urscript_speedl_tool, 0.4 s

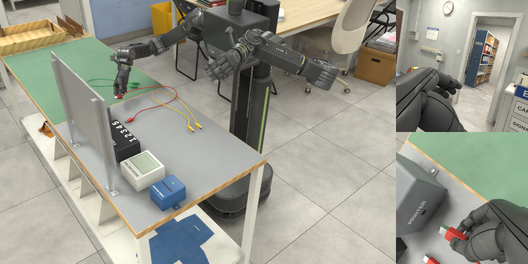R -357 830 1412, 27 39 -88, -58 80 17, 7, tips 17 39 102, 17 60 106, 3 57 104, -8 32 49, -18 31 46. L 37 514 1032, -86 46 -23, -8 32 95, 81, tips 13 10 103, 18 -89 104, 3 -89 105, -11 -90 102, -24 -88 86. Base. Camera 912, 0 60 80, 100 -1 0

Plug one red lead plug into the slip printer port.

speedl(in_tool([0.009, 0.033, 0.090, 0.02, 0.24, 0.46]), a=5) # right
rq_move(255) # right
set_thumb([0.000, 0.000, 0.000]) # right
set_index([0.000, 0.000, 0.000]) # right
set_middle([0.000, 0.000, 0.000]) # right
set_ring([0.000, 0.000, 0.000]) # right
set_little([0.000, 0.000, 0.000]) # right
speedl(in_tool([0.000, 0.000, 0.000, 0.00, 0.00, 0.00]), a=5) # left
rq_move(0) # left
set_thumb([0.000, 0.000, 0.000]) # left
set_index([0.000, 0.000, 0.000]) # left
set_middle([0.000, 0.000, 0.000]) # left
set_ring([0.000, 0.000, 0.000]) # left
set_little([0.000, 0.000, 0.000]) # left
set_base([0.000, 0.000, 0.000])
